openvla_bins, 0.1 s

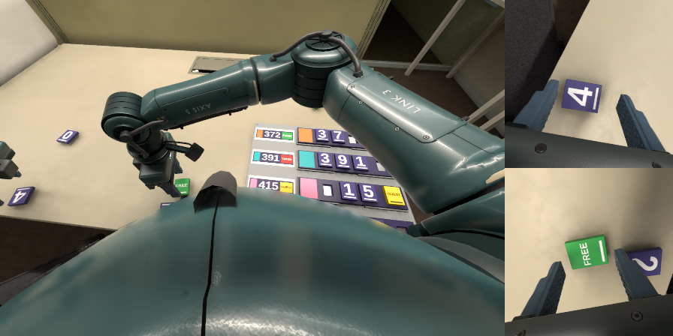R -192 34 456, -1 53 85, 14 84 -53, 58. L -607 47 439, -46 52 72, -13 -84 52, 68. Base. Head -8 58. Camera 449, 0 -53 -85

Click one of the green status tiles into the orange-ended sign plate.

128 129 130 128 129 129 134 128 128 128 128 128 128 157 128 128 128 128 128
